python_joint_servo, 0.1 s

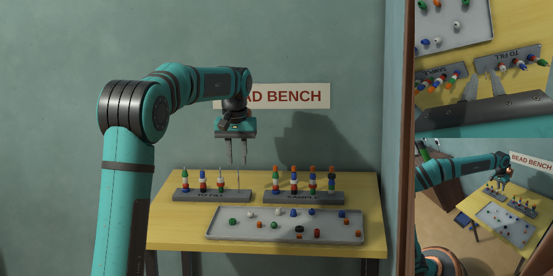R joints 30 16 86 1 75 -12, 723 -376 124, 4 -1 -100, 31 95 1, 27. Camera -1025 -99 757, 95 -11 -30, -13 -99 -5
arm.servo_j([0.522, 0.271, 1.508, 0.017, 1.315, -0.215])
arm.gripper.move(0.027)

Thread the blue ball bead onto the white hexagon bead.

arm.servo_j([0.605, 0.239, 1.555, 0.026, 1.260, -0.301])
